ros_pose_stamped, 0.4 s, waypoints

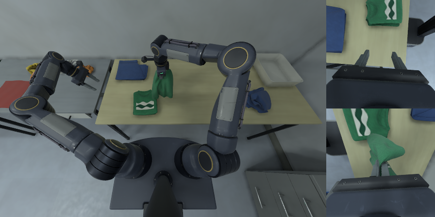R 544 14 290, 14 0 -99, 99 8 14, 5. L 525 460 233, 0 -50 -87, -100 0 0, 66. Base. Head 0 62. Camera 35 3 812, 47 0 -88, 0 -100 0
right_pose: {position: {x: 0.5443, y: 0.0137, z: 0.2901}, orientation: {x: 0.677, y: 0.732, z: 0.047, w: 0.053}}
right_gripper: {position: 0.0048}
left_pose: {position: {x: 0.5249, y: 0.4599, z: 0.2333}, orientation: {x: 0.684, y: -0.682, z: 0.184, w: 0.182}}
left_gripper: {position: 0.0663}
base: {forward: 0.0000, left: 0.0000, turn_left: 0.000}
head: {pan: -0.001, tilt: 1.084}

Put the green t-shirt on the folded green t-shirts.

right_pose: {position: {x: 0.5451, y: 0.0135, z: 0.2897}, orientation: {x: 0.677, y: 0.733, z: 0.046, w: 0.052}}
right_gripper: {position: 0.0000}
left_pose: {position: {x: 0.5258, y: 0.4596, z: 0.2329}, orientation: {x: 0.684, y: -0.682, z: 0.183, w: 0.183}}
base: {forward: -0.0607, left: 0.0122, turn_left: 0.001}
head: {pan: 0.000, tilt: 1.083}
